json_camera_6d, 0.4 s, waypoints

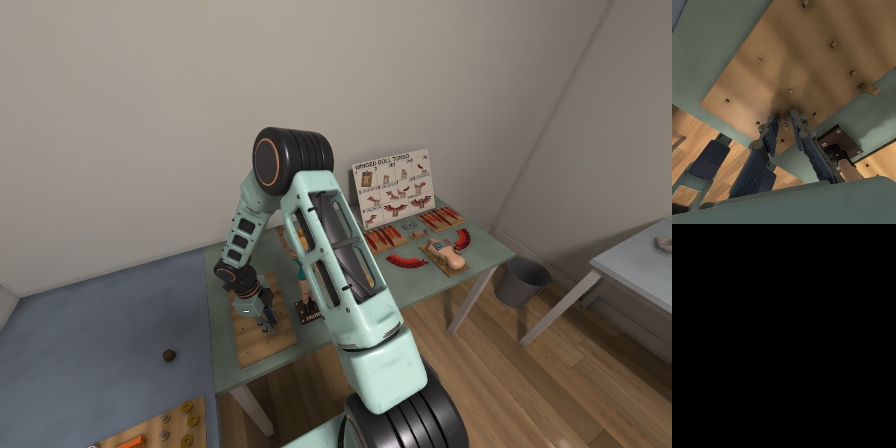R -203 310 771, 16 77 62, 10 -64 76, 24. Base. Camera 766, 0 -77 -64
{"arm": {"position": [-0.203, 0.310, 0.771], "rotation": [-0.983, 0.060, 0.173, 0.096, -0.641, 0.762], "gripper": 0.024}, "base": [0.000, 0.000, 0.000]}

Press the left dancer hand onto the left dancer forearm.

{"arm": {"position": [-0.203, 0.311, 0.771], "rotation": [-0.984, 0.062, 0.166, 0.087, -0.649, 0.756], "gripper": 0.000}, "base": [0.000, 0.000, 0.000]}
